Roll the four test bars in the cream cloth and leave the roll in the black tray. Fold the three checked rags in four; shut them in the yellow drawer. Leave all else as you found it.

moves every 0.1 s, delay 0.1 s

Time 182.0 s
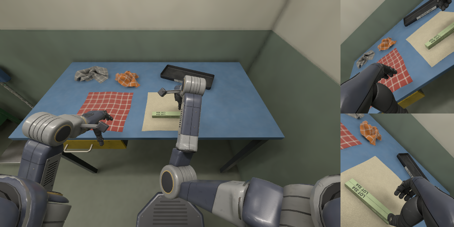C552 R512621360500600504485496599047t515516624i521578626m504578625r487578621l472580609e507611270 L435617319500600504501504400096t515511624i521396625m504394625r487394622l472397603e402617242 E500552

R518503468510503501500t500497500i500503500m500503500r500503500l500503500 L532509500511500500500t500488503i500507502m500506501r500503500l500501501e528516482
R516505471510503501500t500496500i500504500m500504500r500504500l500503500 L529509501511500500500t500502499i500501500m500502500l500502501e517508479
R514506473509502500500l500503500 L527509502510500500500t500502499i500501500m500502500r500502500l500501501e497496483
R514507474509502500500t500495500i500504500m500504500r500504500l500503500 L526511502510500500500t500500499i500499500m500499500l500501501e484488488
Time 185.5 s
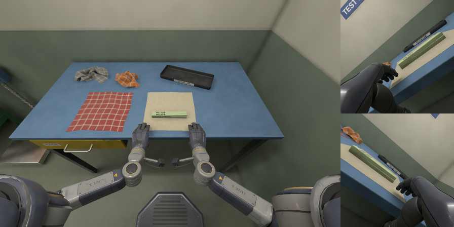C552 R527652332500582557500443582082t515498624i521595626m504595625r487596621l473595607e592622235 L470651332500582557500557418082t515502625i521405626m504405625r488404621l473407608e398614248 E500552

R501504498501501500500 L500505499
R500504498 L500504499
R500504498 L500504499
R500503499 L500504499
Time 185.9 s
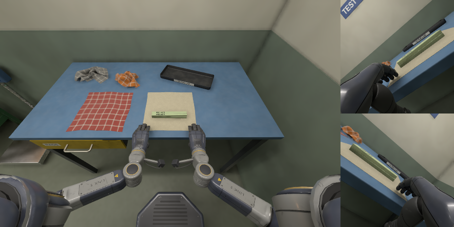C552 R527653332501582558501442582082t515498624i521595626m504595625r487596621l473595607e592622235 L470654332500582557500557418082t515502625i521405626m504405625r488404621l473407608e398615249 E500552

R500502499
hold
hold
hold
R500499497t500503500r500498500l499500500 L500499497t500498500i500501500m500501500r500505500l499501501
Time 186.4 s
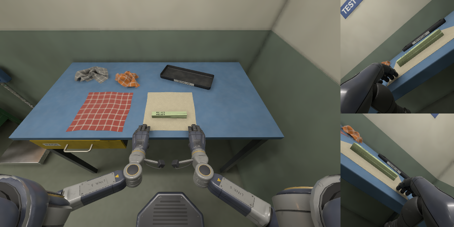C552 R527654331501582558501442582082t515498624i521595626m504595625r487596621l473595607e592622235 L470654332500582557500557418083t515502625i521404626m504405625r488404621l473407608e399615249 E500552

R500498495t500510501i500496500m500498500r500496500l500499501e505498502 L500499495t500490501i500505501m500503500
R501498495t500502500i499500500m500499500 L500499494t500499500i500501500m500501500
R500499495t500509501i500495501m500496500r500496500l500498501 L500498494t500490500i500506500m500504500r500503500l500501500e496496503
R500498494t500500499i500498500 L500498495500501499500t500501499i500501499r500501500e494493511
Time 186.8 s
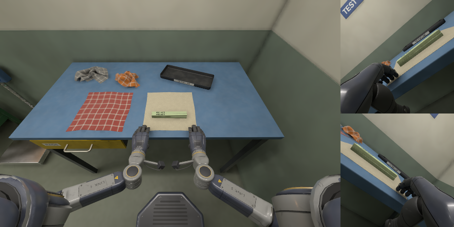C552 R528654330501582558501442582075t515504625i521594626m504594625r487592621l473593608e593621235 L470654330500582557500557418076t515497625i521406626m504406625r488409621l472408608e398614248 E500552

R500498494t500502500m500495500r500497500l500497501 L500499495t500498499i500503499m500505500r500502500l500501501e493491517
R500498495t500499499i500499499m500496500 L500499495500500500500t500499500i500501500m500501500r500504500l500503501e494490522
R500498495t500502500i500497500m500495500r500496500l500497501 L500498494t500489500i500506501m500503500l500504501e495488527
R500499495i500496500 L500499494t500498500i500505500m500503500r500502500l500502500e496482540
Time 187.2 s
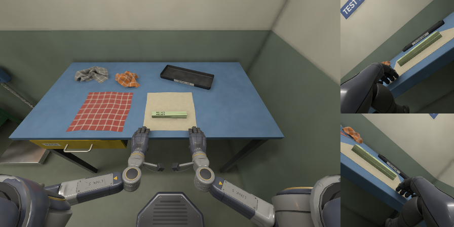C552 R528653328501582558501442582068t515506624i521590625m504589625r487589621l473590609e594621235 L470654328501582558500558418069t515493624i521410625m504410625r488413621l472411609e395611255 E500552

R500499495t500503500i500499500m500499500r500495500l500496500 L500498495t500496500i500504500m500502500r500503500l500502500e500477551
R500498495t501513500i500495500m500497500r500498500l500498500 Lt500495500i500504500m500503500r500505500l500503500e503483539
R500498495t501500500i500501500m500499500 Lt500493500i500504500m500503500l500504500e503492519
R500499496t500509499i500494500m500495499 L500498499i500504500m500504500r500504500l500504500
